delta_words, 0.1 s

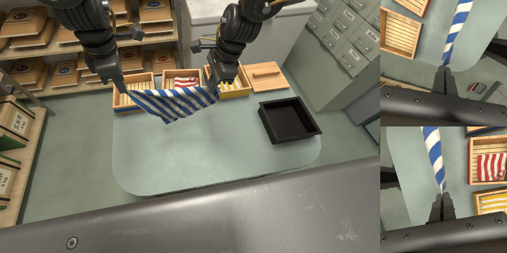R 66 435 388, -23 97 -4, -21 0 98, 3. L -192 375 337, 0 100 -1, 32 -1 -95, 2. Camera 689, 0 87 49, 100 0 0

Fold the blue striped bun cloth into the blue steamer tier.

R left 1 up 16 near 3 tipaway 1 cw 1 tipright 6 open 1 L left 4 down 13 near 2 ccw 1 close 2
